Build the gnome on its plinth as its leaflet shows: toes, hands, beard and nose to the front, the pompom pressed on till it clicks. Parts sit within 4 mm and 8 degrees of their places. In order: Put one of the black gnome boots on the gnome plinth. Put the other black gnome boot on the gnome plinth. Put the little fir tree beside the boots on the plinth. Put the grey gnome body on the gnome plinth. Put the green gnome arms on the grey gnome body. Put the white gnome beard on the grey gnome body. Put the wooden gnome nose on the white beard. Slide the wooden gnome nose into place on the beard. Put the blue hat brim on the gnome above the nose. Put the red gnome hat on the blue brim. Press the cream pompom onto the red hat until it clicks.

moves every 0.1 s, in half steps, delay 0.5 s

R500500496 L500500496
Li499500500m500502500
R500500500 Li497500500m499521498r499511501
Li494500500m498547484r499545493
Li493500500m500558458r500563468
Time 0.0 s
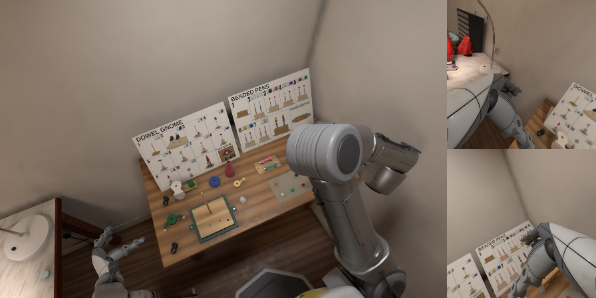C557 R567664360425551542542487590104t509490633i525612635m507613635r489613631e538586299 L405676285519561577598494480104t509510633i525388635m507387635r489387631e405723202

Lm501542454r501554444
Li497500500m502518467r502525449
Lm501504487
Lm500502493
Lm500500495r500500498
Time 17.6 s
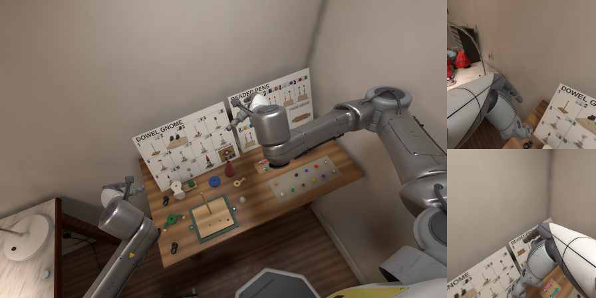C557 R500633369442575533551501586074t509490633i517612634m507547580r489543571e598617348 L407667322513579560598496483032t513484634i516419636m507453580r489457572e402641201

L487606505504524503500t500493499i500504499m500499500
L487604505504522503500t501483497i501516496m500500497r500500497e531534534
L488598504504520500500t500499500i499498500m499500500r500500501e530530541
L490576503503516501500m500500501
L494554501503512501500m500500502
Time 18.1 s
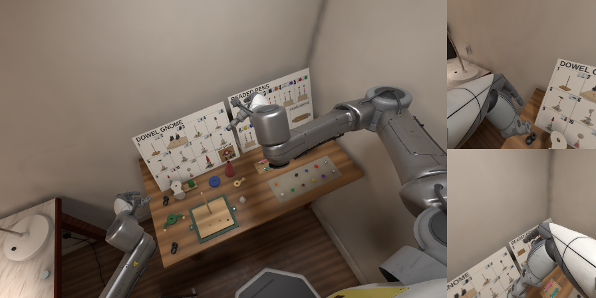C557 R500633369442575533551501586074t509490633i517612634m507547580r489543571e598617348 L404695324526578557592498462022t514478634i517427635m507453580r489457571e406648195

L497526499
hold
L498500496
hold
hold
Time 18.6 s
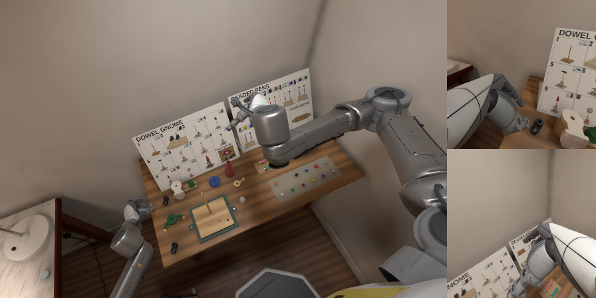C557 R500633370442575533551501586074t509490633i517612634m507547580r489543571e598617348 L402721326536577553583499444016t515472633i516427635m506453580r489457571e413656199

hold
hold
hold
hold
hold
hold
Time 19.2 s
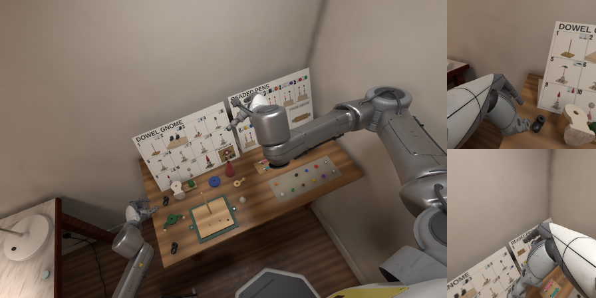C557 R500633370442575533551501586074t509490633i517612634m507547580r489543571e598617348 L402724326537577553582500442021t514475634i516424635m507453580r489457572e414657200

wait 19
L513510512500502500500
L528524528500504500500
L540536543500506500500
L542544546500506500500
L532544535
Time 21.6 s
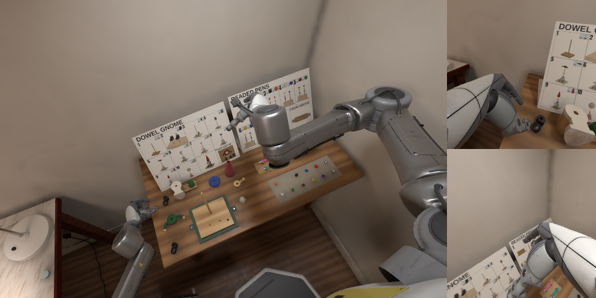C557 R500633369442575533551501586074t509490633i517612634m507547580r489543571e598617348 L402724326537577553582500442021t514475634i516424635m507453580r489457572e414657200

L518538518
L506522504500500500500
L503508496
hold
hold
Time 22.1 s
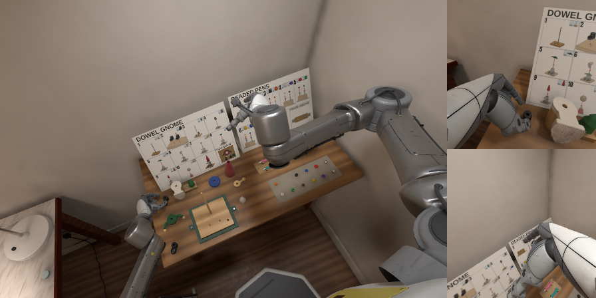C557 R500633370442575533551501586074t509490633i517612634m507547580r489543571e598617348 L410732336540577551579500439021t514475634i516424635m507453580r489457572e421662210

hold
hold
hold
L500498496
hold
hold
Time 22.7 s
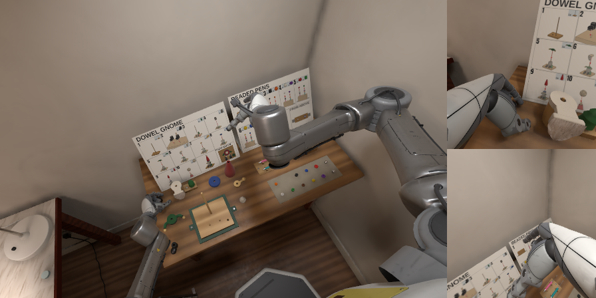C557 R500633369442575533551501586074t509490633i517612634m507547580r489543571e598617348 L411736337540577551579500439021t514475634i516424635m507453580r489457572e427665215

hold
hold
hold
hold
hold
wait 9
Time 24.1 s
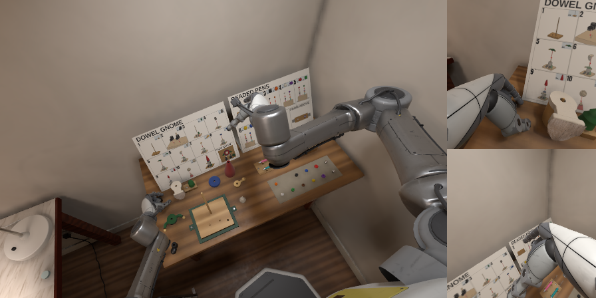C557 R500633370442575533551501586074t509490633i517612634m507547580r489543571e598617348 L411736337540577551579500439021t514475634i516424635m507453580r489457572e426664214

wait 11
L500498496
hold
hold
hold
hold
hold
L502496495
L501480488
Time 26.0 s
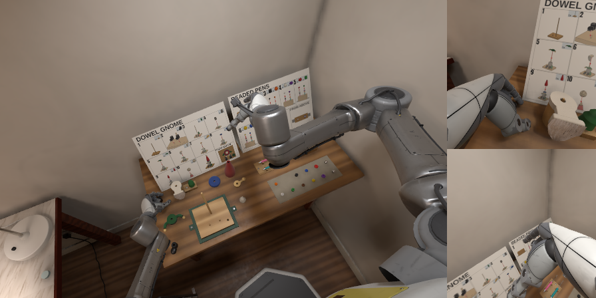C557 R500633369442575533551501586074t509490633i517612634m507547580r489543571e598617348 L411736337540577551579500439021t514475634i516424635m507453580r489457572e426664214

L500464478500496500500
L508468446498488501500e483500455
L520480416498482501500e500518426
L525488400500478500500e518530412
L528492396500476500500e532532414
L528496396498474501500e539530417
L528496396498474501500e540526421
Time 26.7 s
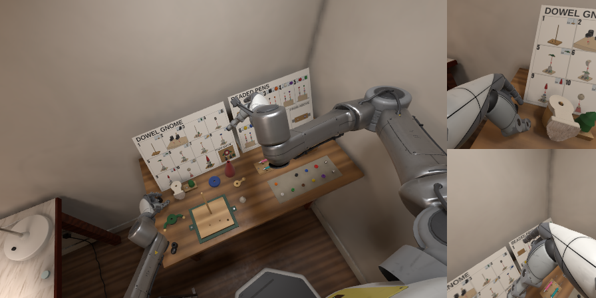C557 R500633370442575533551501586074t509490633i517612634m507547580r489543571e598617348 L411731334538577551580500440021t514475634i516424635m507453580r489457572e423663211

L527496394500476500500e543522422
L527496394499476498500e547518424
L527498394497476499500e551516429
L526498397498474501500e554514434
L526496401498476501500e554510439
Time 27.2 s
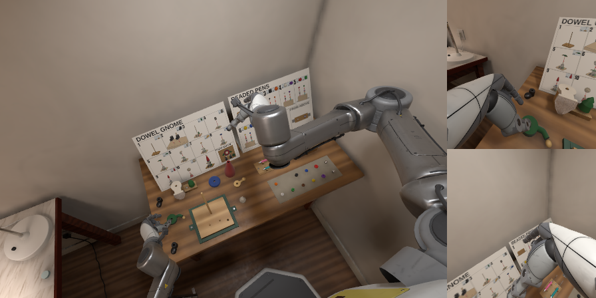C557 R500633369442575533551501586074t509490633i517612634m507547580r489543571e598617348 L417728309525578557591500459021t514475634i516424635m507453580r489457572e427669184

L524496407498478501500e550506445
L520500425498482501500e541504461
L513500446500486500500e529504478
L506502472500492500500
hold
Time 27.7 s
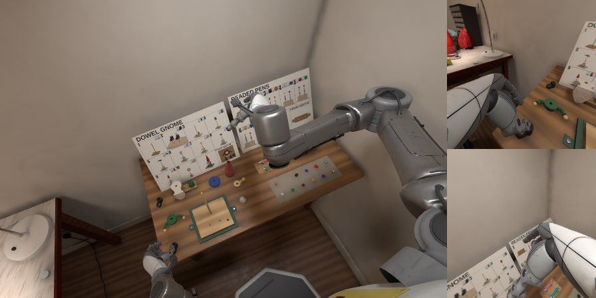C557 R500633369442575533550501586074t509490633i517612634m507547580r489543571e598617348 L423726282512579560598500480021t514475634i516424635m507453580r489457572e439673160

hold
hold
hold
L500500496
hold
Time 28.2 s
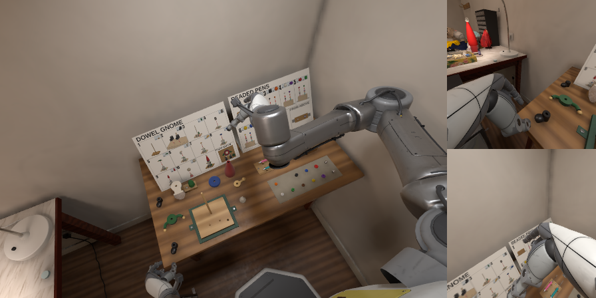C557 R500633369442575533551501586074t509490633i517612634m507547580r489543571e598617348 L427725268504580560600500493021t514475634i516424635m507453580r489457572e449672148

L499502494
hold
hold
hold
hold
hold
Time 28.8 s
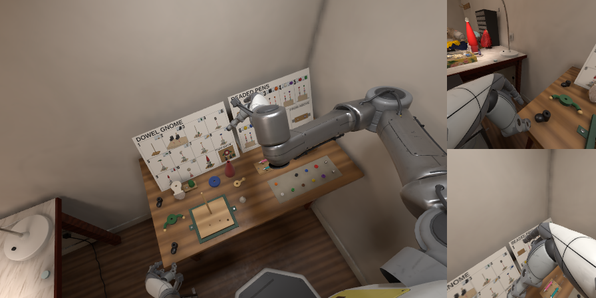C557 R500633369442575533551501586074t509490633i517612634m507547580r489543571e598617348 L427725268504580560600500493021t514475634i516424635m507453580r489457572e449673147

L501502502
L502512521t500497500i500502500
L502522544500502500500t501493499i501506499m500500498r500500498
L503534563t500498500i500501500m500501500r501500500
L505542572500502500500t500502500e501530589
L503546555t499504501m500500501r500500501e503524575
L502540530e506516551
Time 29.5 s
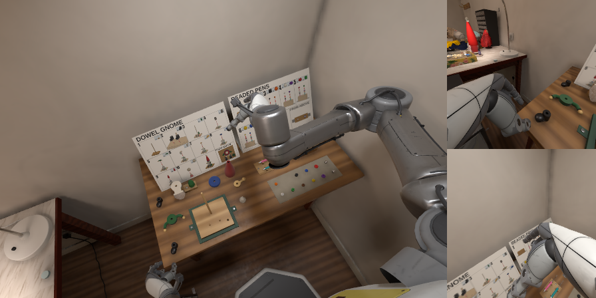C557 R500633369442575533551501586074t509490633i517612634m507547580r489543571e598617348 L427726269504580560600500493021t514475634i516424635m507453580r489457572e449673147

L502526508i500499500
hold
hold
hold
hold
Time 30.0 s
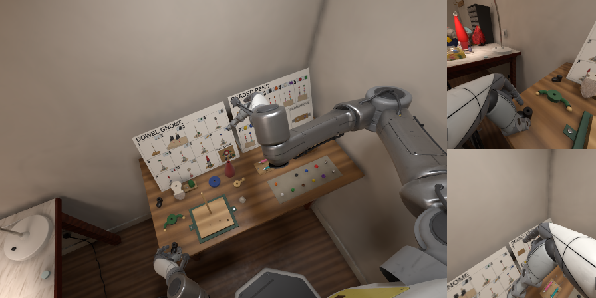C557 R500633370442575533551501586074t509490633i517612634m507547580r489543571e597617348 L428736284505580560600500491019t515474634i516425635m507453580r489457571e450679163

hold
L497500499
hold
hold
hold
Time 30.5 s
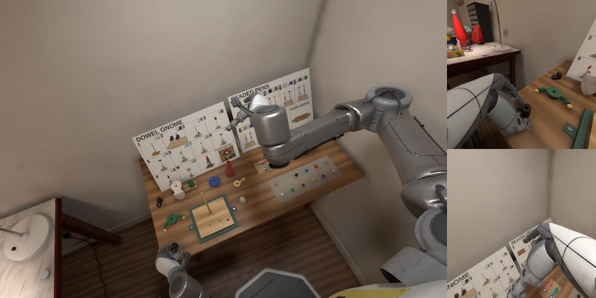C557 R500633369442575533551501586074t509490633i517612634m507547580r489543571e597617348 L428738285505580560600500491020t514475634i516424635m507453580r489457571e451680165

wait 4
Lt501496500i500501500
Lt501494500i500504500
Lt501494500
Lt501495500i500504500
Lt501496500i500504500
Lt501496500i500504500
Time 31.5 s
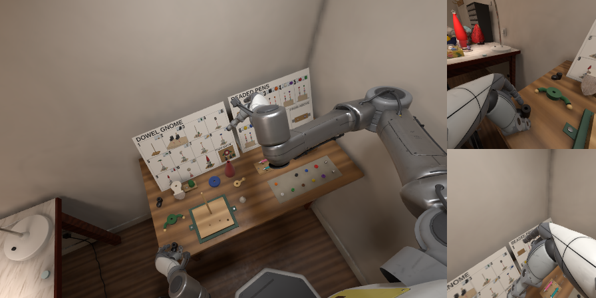C557 R500633369442575533551501586074t509490633i517612634m507547580r489543571e598617348 L428738285505580560600500491020t514474634i516424635m507453580r489457571e451680165

Lt501496500i500504500
Lt501496500i500504500
Lt500499499i500501499
Lt500496499i500504499m500500498r500500498
Lm500500497r500500497
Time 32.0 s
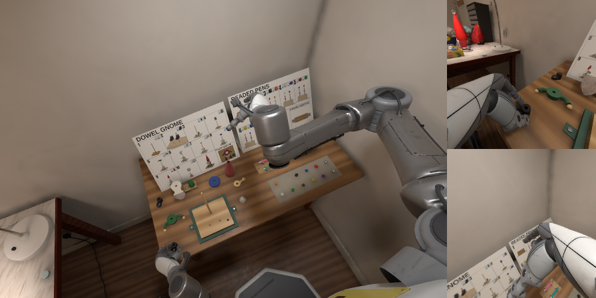C557 R500633369442575533551501586074t509490633i517612634m507547580r489543571e598617348 L428738285505580560600500491009t516466634i517430635m507453580r489457572e451680165

Lt500495499i500505499m500500496r500500497
Lt500495499m500500497r500500497
Lt500495499m500500497r500499497
Lt500495499
Lt500495499m500500498
hold
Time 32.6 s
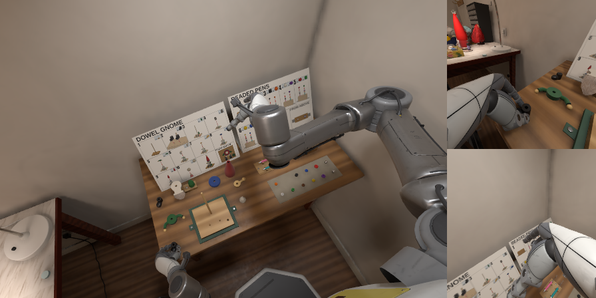C557 R500633369442575533551501586074t509490633i517612634m507547580r489543571e597617348 L428738285505580560600500491006t516464634i516432635m507453578r489457570e451680165

hold
Rt501504501i500492502 L499480498
Rt501508501i499489502 L504462500
Rt502510500i500487501 L525456510500492500500
Rt502511500i500488500 L552462523500482500500e545528549
Rt502510500i500490500 L576472535500472500500t500495498r500500499e574538574
Rt502510500i500490500 L589484542500466500500t500494498i501505499m500500499e596538590
Rt502510500i500490500 L595490546500464500500t500494498i501506499r500500498e606530601
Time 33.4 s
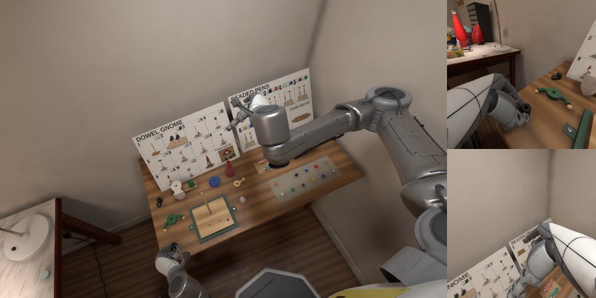C557 R500633369442575533551501586072t509491633i517611634m507547580r489543571e597617348 L428736285505580560600500491006t516464635i516432635m507453574r489456566e451680165

Rt502511500i500489500 L595492546501466502500t500494499m500500498e605520604
Rt502511500i500495500 L591492541501468502500t500494498r500499499e598510603
Rt502509500i500495500 L584494538500470500500t500494498e585500600
Rt499500500i500495499 L567494531500476500500t500494498e554494587
Rt500508499i501485498m500500498r500500498 L547496521500482500500t500494498e523492571
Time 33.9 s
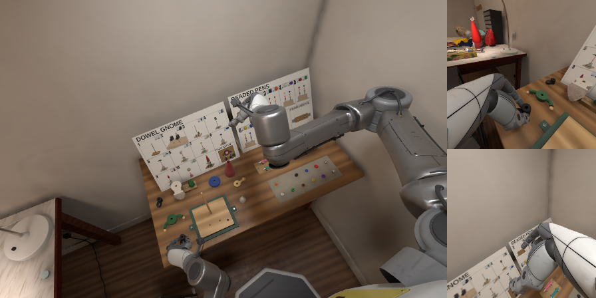C557 R500633370442575533551501586046t511507634i516591636m507547580r489543571e598617348 L441728292495580560600500509005t516464634i516432635m507453574r489456565e465686175

Rt500498500i500499500m500500501r500500501 L522498509t500494499i501506498e506496546
Rt500502500m500500501r500500501 Lt500494499e501496529
Rr500500501 L500500496499500498500t500494499
Lt500493498
L501502497t500493498
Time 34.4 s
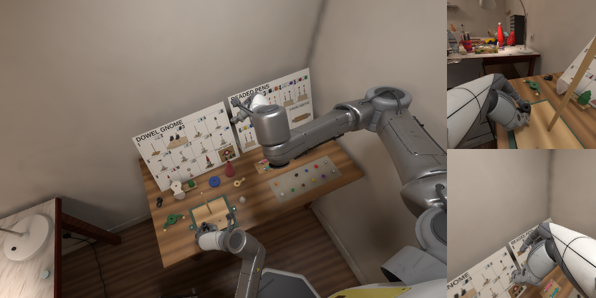C557 R500633370442575533551501586027t514521634i517580635m507547580r489543571e597617348 L463726302478580556593501536005t516464634i517432636m507453572r489455564e487688196

L498514501t500493498e485498523
L498524501t500494498e472498528
L495526498t500494498e480496526
L496522497499500498500t500494498e495496521
L500518496t500494499e501498520
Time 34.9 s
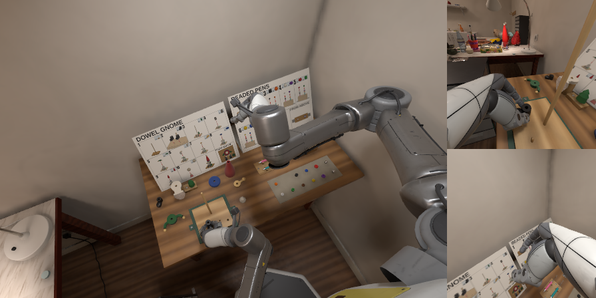C557 R500633369442575533551501586025t514522634i517579635m507547580r489543572e597617348 L466725304476580555592500540005t516464634i517433635m507453572r489455564e488687199

L501516497t499494499
Lt499494499
L499504498t499494498
L499502498500500500500t499494498
Lt499494498
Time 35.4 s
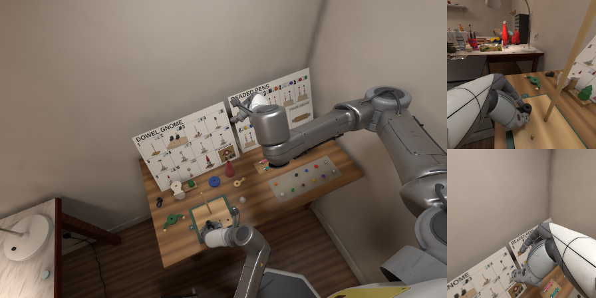C557 R500633370442575533551501586025t514522634i517579635m507547580r489543571e597617348 L466731304476580555592500540005t516463634i517433635m507453572r489455564e484687201

R497502495 Lt499496499i500504499
R489518492500496500500 L498498496t500499500i500501500
R481540489500492500500 Lt500501500i500499500
R470564486502488499500
R462580483503486501500e504536487 Lt500501500i500499500
R457588482501484502500 Lt500501500i500499500
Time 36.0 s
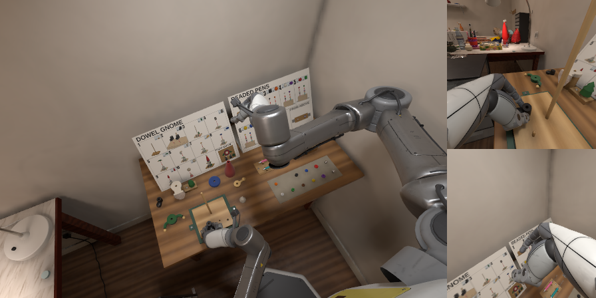C557 R500633369442575533551501586025t514522634i517579635m507547580r489543571e597617348 L466733304476580555592500540004t516463634i517433635m507453572r489455564e484687201

R457590482501482502500 L501500497t500503500i500497500
R456594480501480502500e502542481 Lt499508500i500493500m500500502r500501502
R459594481501482502500e500538482 L499496498t499509500i500492500m500499504r500501505
R459594481501482502500e495538482 L495478496500502500500i499495500m500499504r500501505
R457592482501482502500e493540481 L487460496500506500500m500501506r500501505
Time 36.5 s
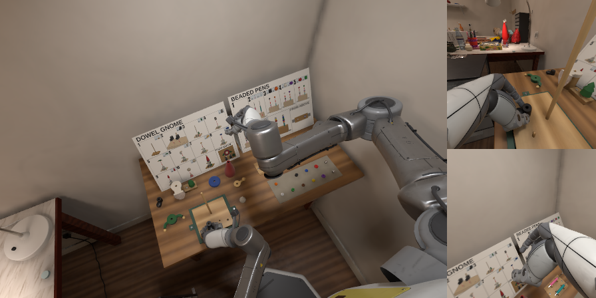C557 R493648367440575528543501591025t514522634i517579635m507547580r489543571e596624346 L466732304476580554592500540007t516465634i517432635m507453572r489455564e483687201

R456592480501482502500e489540479 L456460502502516499500
R456592480501482502500e485538479 L426468513503528501500
R455594483501482502500e483536480 L408476518503536501500r500500501
R455594483501482502500e480536479 L404478520504538500500
R457592482501480502500e475536477 L403478521504538500500m499499501
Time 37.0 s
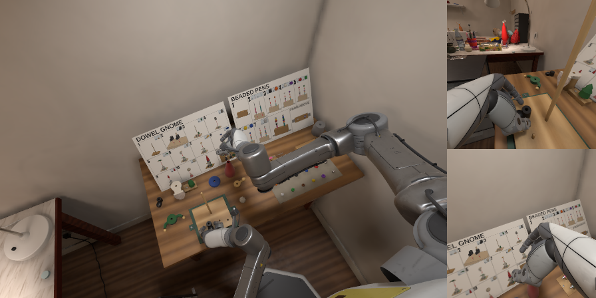C557 R481673363435574518527500596025t514522634i517579635m507547580r489543571e593635342 L465729304477580555592500539020t514474634i517424635m507452576r489456569e483687201

R460590483501482502500 L404480520504538498500
R460588483500482500500e474554457 L404484520502538499500e396462495
R462582483501484502500e471550456 L404490520503536501500e396456499
R470566486501488502500e473534469 L403498521504538500500e402450505
R479546490501492502500 L403506521504538498500e409448511
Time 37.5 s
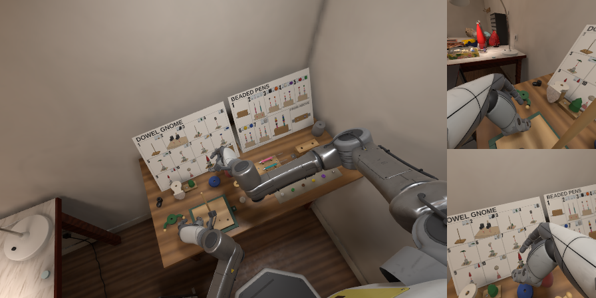C557 R469697358433574507511500599025t514522634i517579635m507547580r489543571e587645336 L446722309493579560599500513020t514475634i516423635m507454579r489456571e464686194

R490524494 L403512521504538498500e416444521
R498508496500498500500 L404514520502536499500e423442530
L407514521502536499500e429440541
L411512519504534498500e436442551
R499498498 L426508513504526498500e452448551
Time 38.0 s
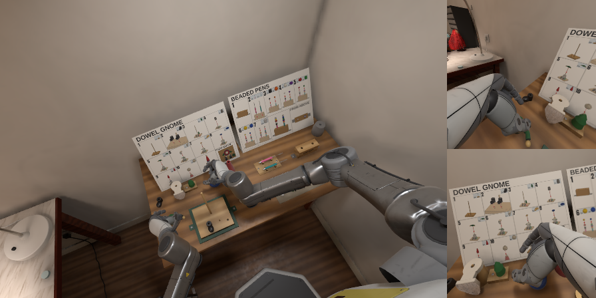C557 R460718354432574498497500600025t514522634i517579635m507547580r489543571e579657327 L422720316514578561598500479021t514475634i516423635m506453580r489456571e437676190

L446506508502518499500
L471502501501510502500
hold
L500500496
hold
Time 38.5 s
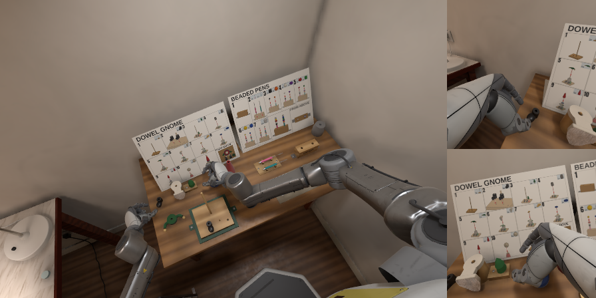C557 R459720354432573497495500600025t514522634i517579635m507547580r489543571e578658326 L399723322533577555586500449021t514475634i516423635m506453580r489456571e417661194

hold
hold
hold
R499498498 L502502495
hold
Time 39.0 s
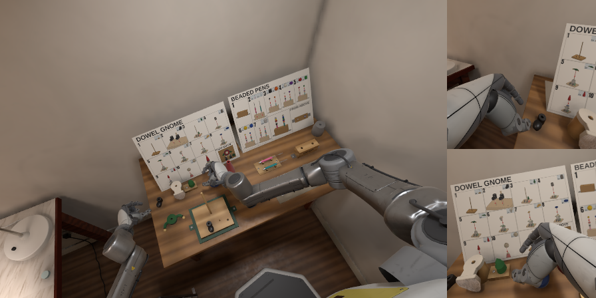C557 R459720354432573497495500600025t514522634i517579635m507547580r489543571e578658326 L394723323536577553582500443021t514475634i516423635m506453580r489456571e413656198

hold
R501500497
hold
L506504508
L519514524500504500500
L531528543499508498500
L540540556500508500500
L537544551500506500500
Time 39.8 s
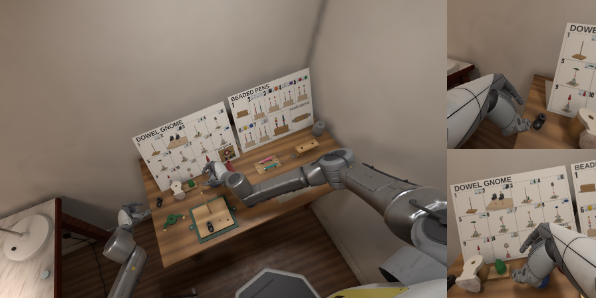C557 R459720354432573497495500600025t514522634i517579635m507547580r489543571e578658326 L395724323536577553583500444021t514475634i516423635m506453580r489456571e413656198

L527544531500504500500
L513532512
hold
hold
L502500495
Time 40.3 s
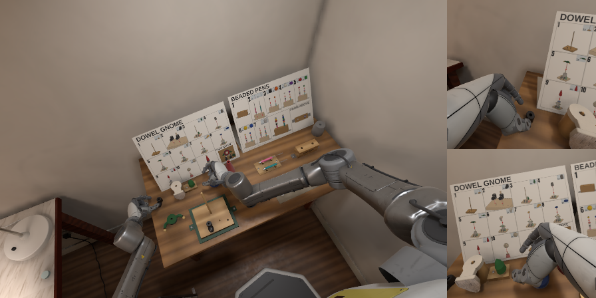C557 R459720355432573497495500600025t514522634i517579635m507547580r489543571e578658326 L400729331539576551580500440021t514475634i516423635m506453580r489456571e418659208

hold
Lt501496500i500503500
Lt501494500i500505500
hold
Lt501495500i500505500
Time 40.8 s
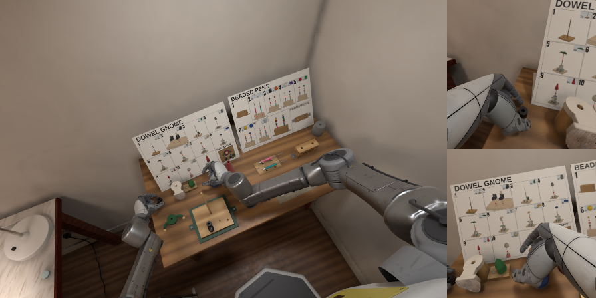C557 R459720354432573497495500600025t514522634i517579635m507547580r489543571e578658326 L404736336540576551579500438021t514475634i516423635m506453580r489456571e424662215

Lt501496500i500505500
Lt501496500i500505500
Lt501496500i500505500
Lt500499500i500502500
Lt500495498i500506498m500500498r500500498
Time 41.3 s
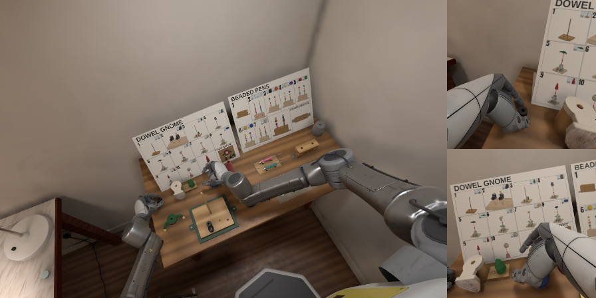C557 R459720355432573497495500600025t514522634i517579635m507547580r489543571e578658326 L404736336540576551579500438013t515470634i516427635m506453580r489456571e424662215

Li501506498m500500496r500500497
Lt501492498i501507498r500500497
Lt501492499m500500497r500500497
Lt501492499m500500497r500500497
Lt501493499m500500497r500500497
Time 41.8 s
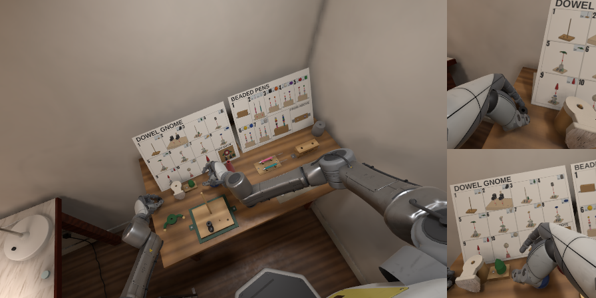C557 R459720355432573497495500600025t514522634i517579635m507547580r489543571e578658326 L404736336540577551579500439009t516467635i517431636m506453580r489456571e424662215

hold
Lt501493498m500500497r500499498
hold
L501498497
hold
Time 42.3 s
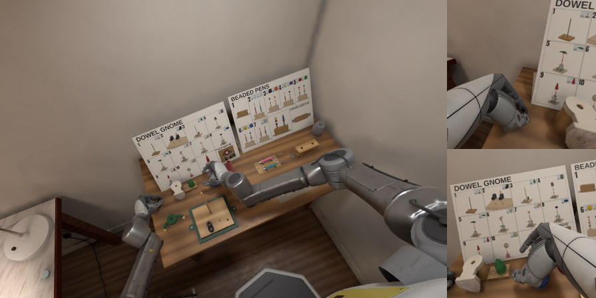C557 R459720355432573497495500600025t514522634i517579635m507547580r489543571e578658326 L404736336540577551579500438007t516466635i517432635m507452575r489456566e424662215

hold
hold
L502476495
L507454492500498500500
L527444477500492500500
L551444458500486500500e491508448
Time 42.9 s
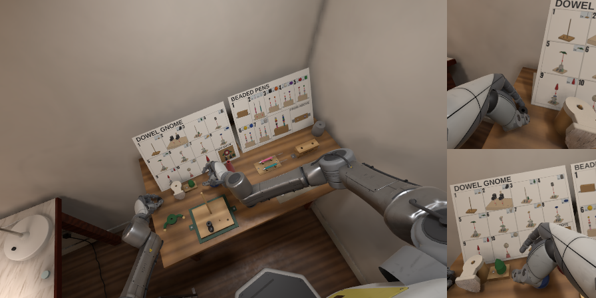C557 R459720355432573497495500600025t514522634i517579635m507547580r489543571e578658326 L404736336540577551579500438007t516466634i517432635m507452572r489455564e424662215

L570446444500482500500
L580454437502478499500
L584458437502476499500e541540448
L585462438502476499500
L592470444500478500500
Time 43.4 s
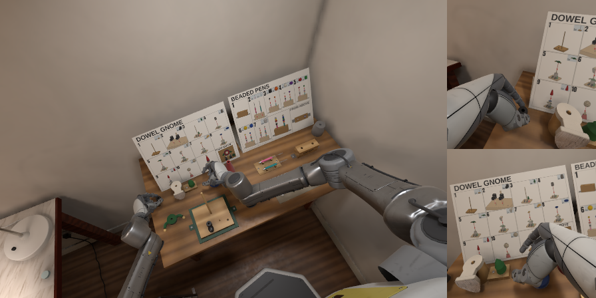C557 R459720355432573497495500600025t514522634i517579635m507547580r489543571e578658326 L407727333537577552581500442007t516466634i517432635m507452572r489455564e420661209

L598482450499478498500e570546487
L604498462499480498500e578546503
L609512476500482500500e589548515
L610524486502484499500e597546527
L611534493502484499500e597540531
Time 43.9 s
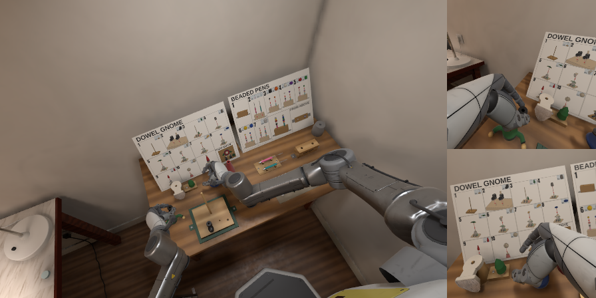C557 R459720355432573497495500600025t514522634i517579635m507547580r489543571e578658326 L428715318525577559592500460007t516466634i517432635m507452572r489455564e427669189

L607536494500486500500e594532535
L598532495500486500500e588524536
L579526496500490500500
L555518497500494500500
L527510495499496498500
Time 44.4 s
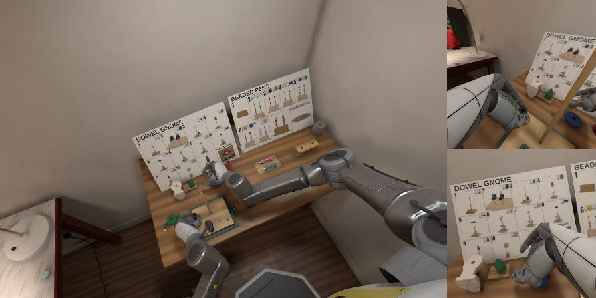C557 R459720355432573497495500600025t514522634i517579635m507547580r489543571e578658326 L455716311516576563597499477007t516466634i517432635m507452572r489455564e447681186

hold
hold
L499500498
hold
hold
